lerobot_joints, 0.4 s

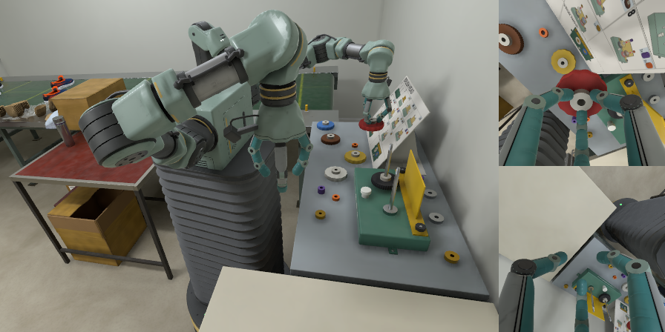R joints 154 55 -122 98 -106 137 57, 380 -357 404, 0 0 -100, -34 94 0, 52, tips 0 -34 146, 30 17 146, -29 17 146. L joints 116 52 -108 93 -111 112 9, 505 335 219, 0 0 -100, 99 10 0, 29, tips 0 22 146, 20 -11 146, -19 -11 146. Torso joints 358. Base. Camera 541 -806 736, -38 75 -54, 91 39 -10
{"right_j1.pos": 153.5, "right_j2.pos": 54.9, "right_j3.pos": -122.4, "right_j4.pos": 98.4, "right_j5.pos": -105.8, "right_j6.pos": 137.2, "right_j7.pos": 56.9, "right_grip.pos": 36, "right_thumb_x.pos": 0.0, "right_thumb_y.pos": -33.8, "right_thumb_z.pos": 146.4, "right_index_x.pos": 29.6, "right_index_y.pos": 16.8, "right_index_z.pos": 146.3, "right_middle_x.pos": -29.0, "right_middle_y.pos": 16.6, "right_middle_z.pos": 146.3, "left_j1.pos": 115.7, "left_j2.pos": 52.1, "left_j3.pos": -108.2, "left_j4.pos": 93.4, "left_j5.pos": -110.8, "left_j6.pos": 111.6, "left_j7.pos": 8.5, "left_grip.pos": 20, "left_thumb_x.pos": 0.0, "left_thumb_y.pos": 22.4, "left_thumb_z.pos": 145.7, "left_index_x.pos": 19.9, "left_index_y.pos": -11.1, "left_index_z.pos": 145.8, "left_middle_x.pos": -18.8, "left_middle_y.pos": -10.9, "left_middle_z.pos": 145.6, "t1.pos": 358.1, "forward.pos": 0.0, "left.pos": 0.0, "turn_left.pos": 0.0}

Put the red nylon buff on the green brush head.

{"right_j1.pos": 153.6, "right_j2.pos": 55.0, "right_j3.pos": -122.4, "right_j4.pos": 98.4, "right_j5.pos": -105.8, "right_j6.pos": 137.2, "right_j7.pos": 56.9, "right_grip.pos": 36, "right_thumb_x.pos": 0.0, "right_thumb_y.pos": -33.2, "right_thumb_z.pos": 146.7, "right_index_x.pos": 29.3, "right_index_y.pos": 16.4, "right_index_z.pos": 146.3, "right_middle_x.pos": -29.3, "right_middle_y.pos": 16.6, "right_middle_z.pos": 146.3, "left_j1.pos": 116.8, "left_j2.pos": 37.1, "left_j3.pos": -105.4, "left_j4.pos": 84.7, "left_j5.pos": -106.4, "left_j6.pos": 114.2, "left_j7.pos": -0.3, "left_grip.pos": 10, "left_thumb_x.pos": 0.0, "left_thumb_y.pos": 15.6, "left_thumb_z.pos": 142.9, "left_index_x.pos": 10.8, "left_index_y.pos": -5.6, "left_index_z.pos": 141.8, "left_middle_x.pos": -9.3, "left_middle_y.pos": -6.0, "left_middle_z.pos": 141.8, "t1.pos": 358.1, "forward.pos": -0.1, "left.pos": 0.0, "turn_left.pos": 0.0}
